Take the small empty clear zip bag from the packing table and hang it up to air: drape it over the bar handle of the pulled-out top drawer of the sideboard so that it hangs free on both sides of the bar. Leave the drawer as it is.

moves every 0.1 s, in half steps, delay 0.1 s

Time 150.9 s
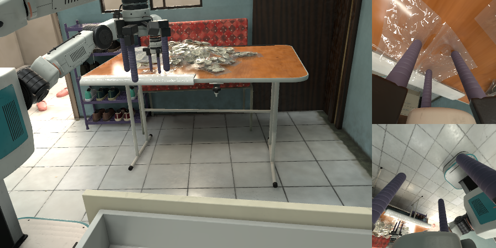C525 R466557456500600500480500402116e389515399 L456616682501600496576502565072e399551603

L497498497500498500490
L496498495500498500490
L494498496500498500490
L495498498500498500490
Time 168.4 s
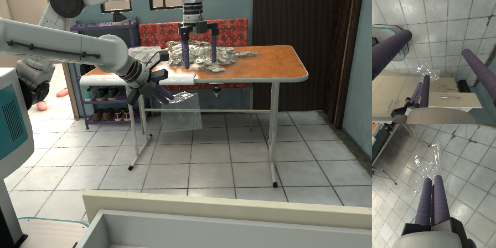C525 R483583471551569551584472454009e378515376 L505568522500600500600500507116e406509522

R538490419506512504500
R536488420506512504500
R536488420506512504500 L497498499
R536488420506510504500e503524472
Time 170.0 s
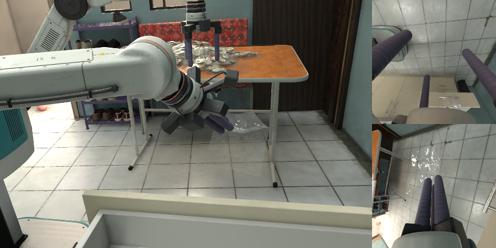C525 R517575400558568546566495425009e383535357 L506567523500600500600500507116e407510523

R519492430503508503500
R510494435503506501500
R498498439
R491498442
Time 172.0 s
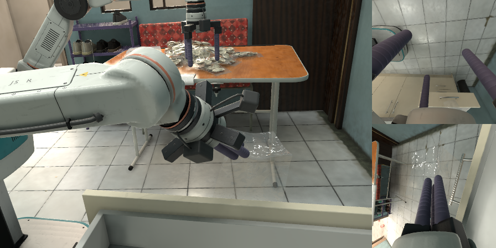C525 R518575375559567545562498422009e382541353 L506567523500600500600500507116e407510523

R494514483499504498500
R495518479499506496500
R494522483499508496500
R494526489499508498500
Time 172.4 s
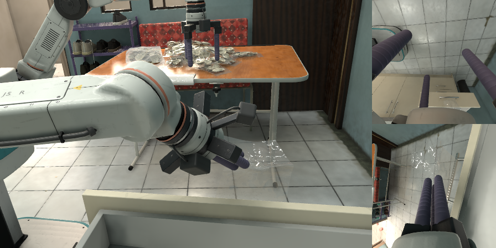C525 R517580371562566542559496419009e379542349 L506567523500600500600500507116e407510523

R494528496500508500500
R496530501501508502500
R499522503500508500500
R499514503500506500500
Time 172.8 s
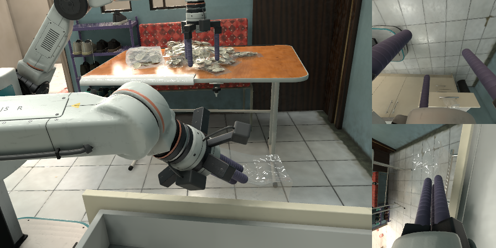C525 R517586370564566538554496416009e377543347 L506567523500600500600500507116e407510523

R496506501
hold
hold
hold
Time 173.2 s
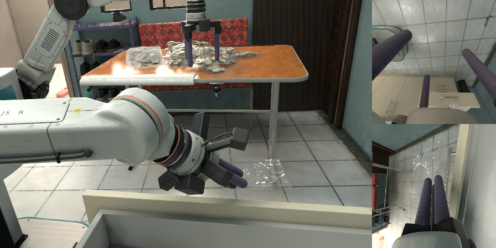C525 R517587370565566538553496415009e377543347 L506567523500600500600500507116e407510523

hold
hold
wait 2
R497502503498504501500
R497510503499510503500
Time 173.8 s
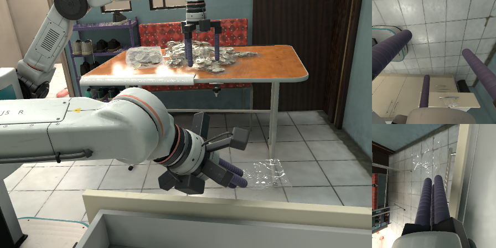C525 R517587370565566537552496415009e377543347 L506567523500600500600500507116e407510523

R496516506497514503500e502480512
R494522506491514503500
R494522506484510503500
R493522504480504503500
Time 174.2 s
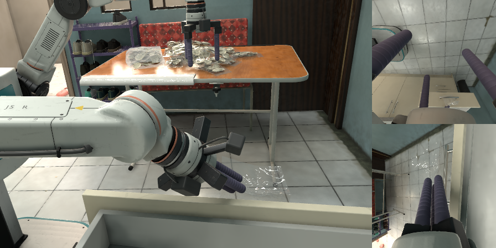C525 R516592371566569528545493411009e376537349 L506567523500600500600500507116e407510523

R493520504478502503500
R493518504477502501500
R493516504477502501500
R492514503477502501500
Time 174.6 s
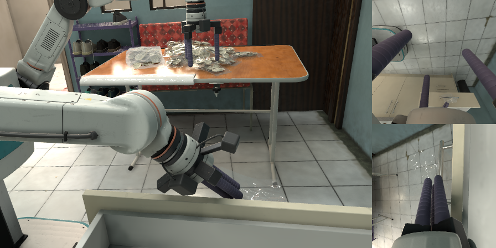C525 R515597371566574515543479412009e376531355 L506567523500600500600500507116e407510523

R494512502477502501500
R494510502477502501500
R494508502481500500500
R494504502487500500500
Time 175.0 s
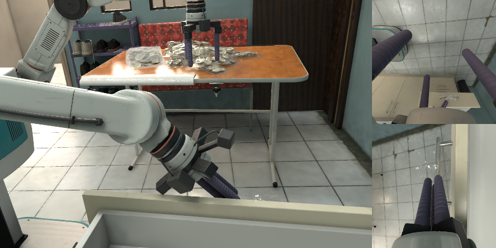C525 R515599372565576503543467416009e378526360 L506567523500600500600500507116e407510523

R496502499494500500500
hold
hold
hold
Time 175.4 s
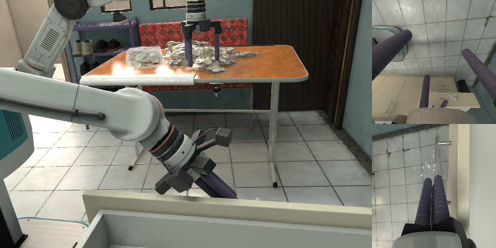C525 R514600372565576499543462418009e378524363 L506567523500600500600500507116e407510523

R498502501494500500500
R497506503489500499500
R498506505489500499500
R497504503490500501515
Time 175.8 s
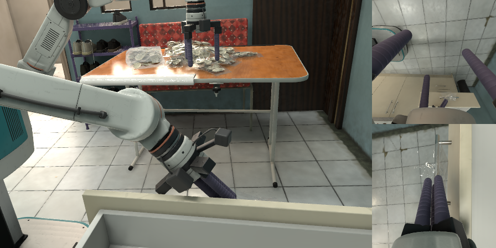C525 R514602372565575495543457420009e379522367 L506567523500600500600500507116e407510523

R498500501492500501500
R498498501
hold
hold
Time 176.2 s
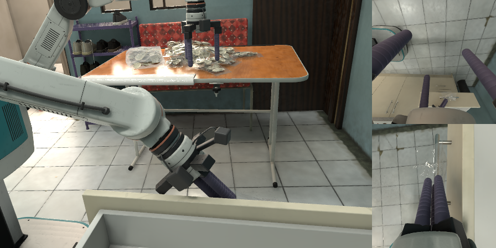C525 R514602372565575492543454422009e379521369 L506567523500600500600500507116e407510523

hold
R498498501
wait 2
R494494502
R489488506
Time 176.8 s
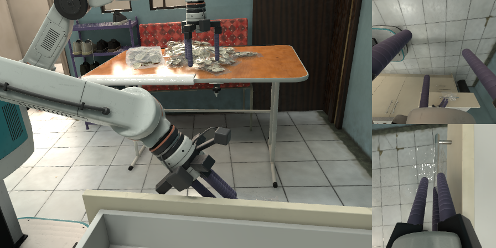C525 R514602372565576492543455422024e379521369 L506567523500600500600500507116e407510523

R482478508
R479472512
R481472513494500502500
R487476513489500506497
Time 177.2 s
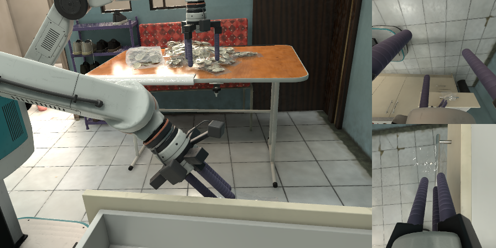C525 R510598374565575491543454422024e376517370 L506567523500600500600500507116e407510523

R500484513482502508497
R511490513474504511500
R518496515471504514500
R519496513468504513500
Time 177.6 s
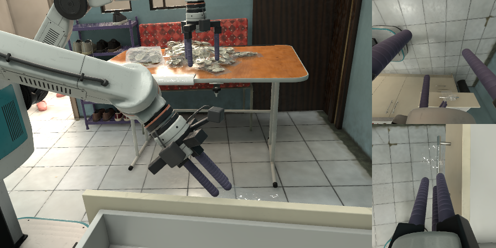C525 R511595377559578479546446429021e381514383 L506567523500600500600500507116e407510523

R519496513467504513500
R517494513467504513496e551520586
R519496513468504513500e549528583
R519494513468502513500
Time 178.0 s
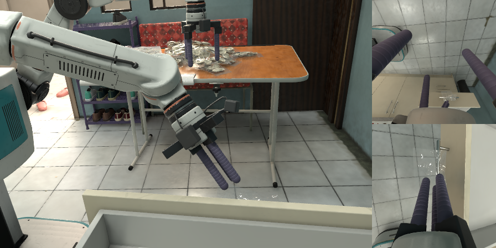C525 R516595379550576459550435443017e391517400 L506568523500600500600500507116e407510523

R519494513467502513500
R519494513468504513500
R517494511470504512500
R514494510472504510497
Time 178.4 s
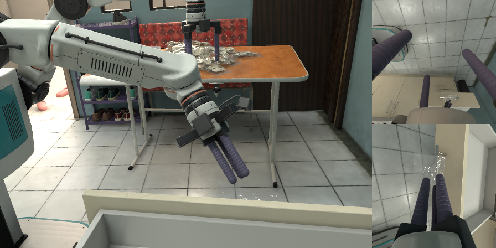C525 R521594382542569441557429458017e400526414 L506568523500600500600500507116e407510523

R511494509477502508500
R506494506487502505500
R500496500494500502500
hold
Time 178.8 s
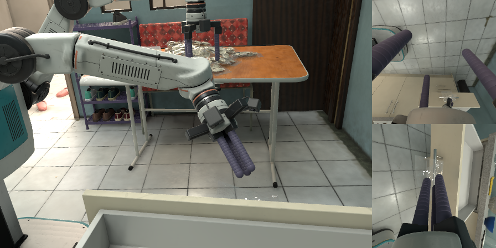C525 R523593384537562431560427467014e403532420 L506568523500600500600500507116e407510523

R497498499
hold
hold
hold
hold
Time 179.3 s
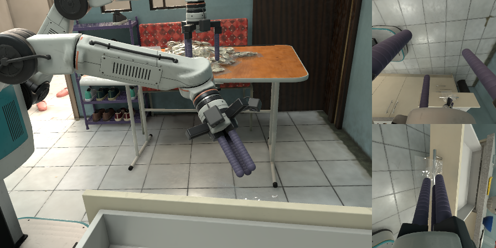C525 R523593384537562431560427467014e403532420 L506568523500600500600500507116e407510523

hold
hold
R496500495
hold
R497498497
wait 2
R496506495
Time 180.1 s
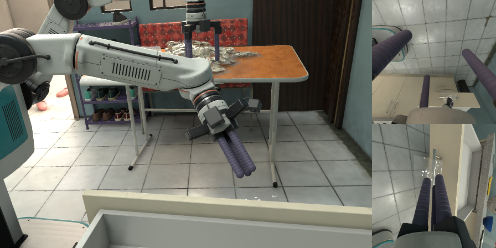C525 R523593383537562431560427467014e403532420 L506568523500600500600500507116e407510523

R494514489
R494524483
R494530481
R494534489
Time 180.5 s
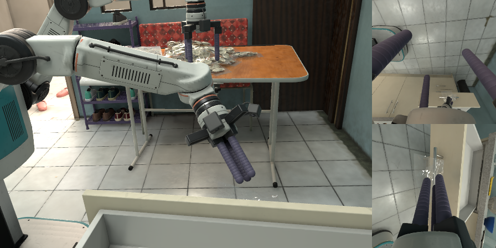C525 R523597381537562431560427467014e404532418 L506568523500600500600500507116e407510523

R497532499
R499532504
R499532504
R497534503
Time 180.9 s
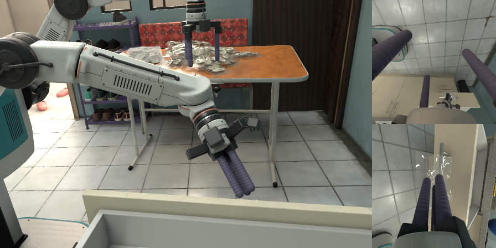C525 R523604381537562431560427467014e405534418 L506568523500600500600500507116e407510523

R497534499
R496532495e513522506
R496530493
R496522495
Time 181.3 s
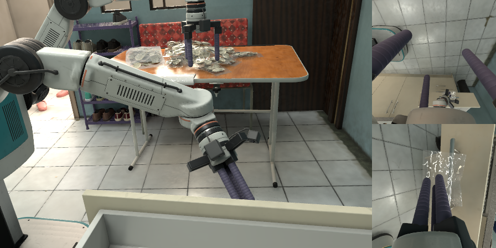C525 R523613380537562431560427467014e407538419 L506568523500600500600500507116e407510523

R496514495
R497506497
hold
hold
